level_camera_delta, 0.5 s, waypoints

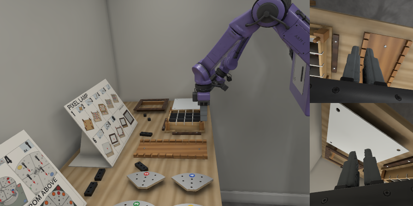R 279 424 1377, -62 77 15, 38 45 -81, 14. L 179 412 942, -1 100 1, -17 1 -99, 12. Base. Camera 531, -3 33 94, 100 8 0

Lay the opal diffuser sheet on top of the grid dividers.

R501494484551457546500 L542492370499500499500 B500500500
